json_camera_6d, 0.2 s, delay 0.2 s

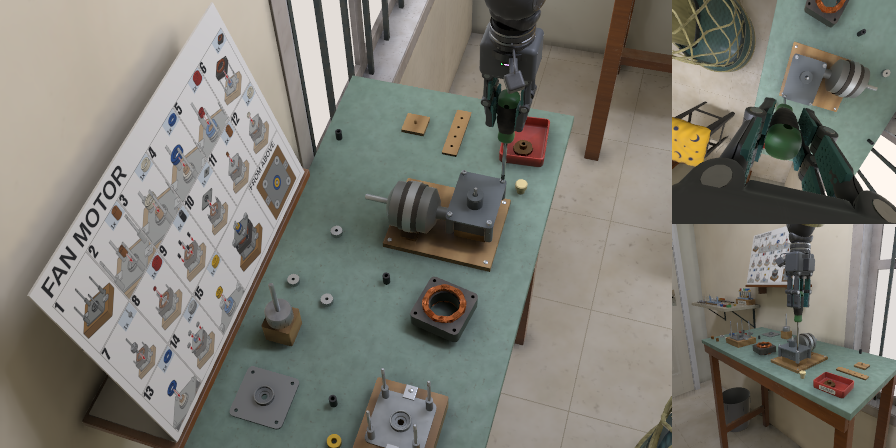R 263 -175 1373, 11 61 79, -93 -21 29, 31. Camera 1278, -9 -59 -80
{"arm": {"position": [0.263, -0.175, 1.373], "rotation": [-0.346, 0.765, -0.543, -0.932, -0.212, 0.295], "gripper": 0.031}}

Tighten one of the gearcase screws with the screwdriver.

{"arm": {"position": [0.262, -0.177, 1.370], "rotation": [0.349, 0.725, -0.594, -0.929, 0.351, -0.118], "gripper": 0.020}}
